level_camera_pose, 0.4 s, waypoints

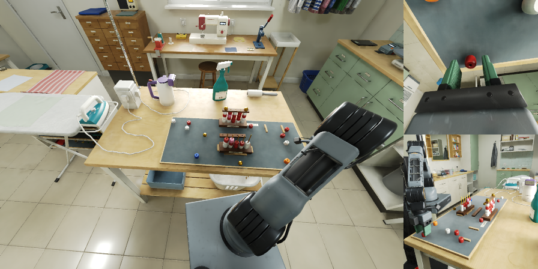R 538 627 376, 0 100 0, 6 0 100, 44. Base. Camera 672, 0 77 63, 100 0 0
R634657344500600500506500600044 B500500500

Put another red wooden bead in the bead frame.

R634660344500600500507500600044
